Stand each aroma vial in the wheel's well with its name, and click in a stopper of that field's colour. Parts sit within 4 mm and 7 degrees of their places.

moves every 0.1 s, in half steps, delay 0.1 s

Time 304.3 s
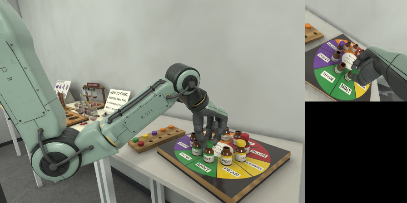C514 R541570380502600501581498559014t519537648i531568650m507574649r486552567e443549340

R500528497t505534487
R500524497
R500514497
R501502498
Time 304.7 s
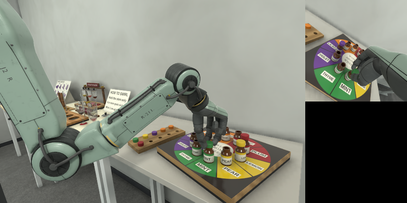C514 R541570380501600501581499559014t519537648i531568649m507574649r486552567e443549340

R501492498
R500484500
R500482500t504527490i497487495m501486494r500500499
R500488500t503524492i497489496m501488495
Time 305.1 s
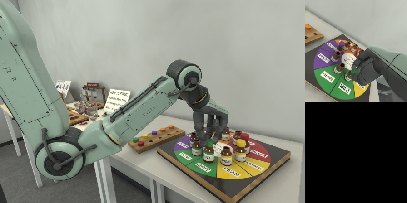C514 R541568379500600500581500559014t519537648i531568649m507574649r486552567e444549340

R500494500t503526492i497488496m500487495
Rt504529490i497486495m499485494
Rt505532487i497484493m499483492r500500501
Rt505533487i496483493m500482492
